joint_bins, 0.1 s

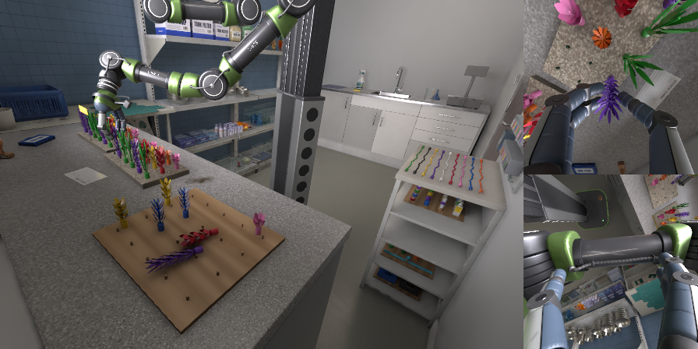R joints 0 79 129 0 111 0, 258 -224 1550, 0 0 -100, 100 0 0, 126, tips 0 -75 146, 12 74 147, -12 74 147. L joints -24 38 66 -37 -93 -107, 671 27 1027, -1 -3 -100, 58 81 -3, 18, tips 0 18 145, 12 -17 146, -12 -16 146. Torso joints 745. Base. Camera 558 1020 1324, -40 -80 -45, -91 41 6

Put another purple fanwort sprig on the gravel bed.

128 128 128 128 128 128 255 128 128 128 128 128 128 128 128 128 128 128 127 128 129 129 5 128 128 128 128 128 128 128 128 128 128 128 128 128
